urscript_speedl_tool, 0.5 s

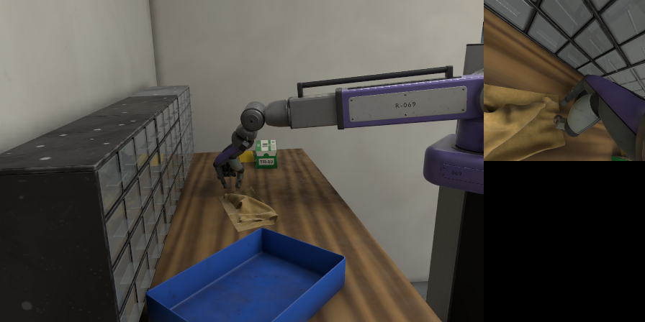R -45 379 1066, 17 98 12, -94 13 33, 9, tips 15 28 122, 15 67 123, 6 36 87, -8 31 78, -18 32 70. Camera 423, -1 28 96, 100 3 0

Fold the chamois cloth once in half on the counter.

speedl(in_tool([0.012, 0.013, 0.008, -0.06, 0.23, -0.45]), a=5)
rq_move(230)
set_thumb([0.000, 0.000, 0.000])
set_index([0.000, 0.000, 0.000])
set_middle([0.000, 0.000, 0.000])
set_ring([0.000, 0.000, 0.000])
set_little([0.000, 0.000, 0.000])
